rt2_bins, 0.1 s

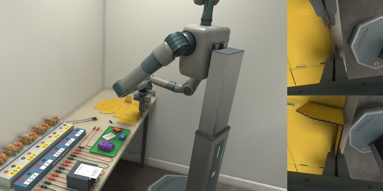R 510 -35 23, -19 37 -91, -89 -46 0, 3. L 465 50 21, 0 1 -100, -88 -47 0, 3. Base. Camera -668 1284 860, 62 -69 -38, -72 -69 7

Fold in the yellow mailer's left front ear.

0 128 128 128 128 128 128 255 128 128 128 128 128 128 254 128 128 128
